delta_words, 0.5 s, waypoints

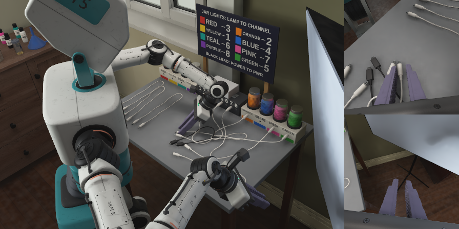R 188 848 632, 62 76 17, 27 0 -96, 17. L -44 1002 1142, -63 78 2, 3 0 100, 21. Base. Camera 1801, -5 62 78, 100 9 0

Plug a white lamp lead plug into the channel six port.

R right 0 L down 1 near 1 close 21
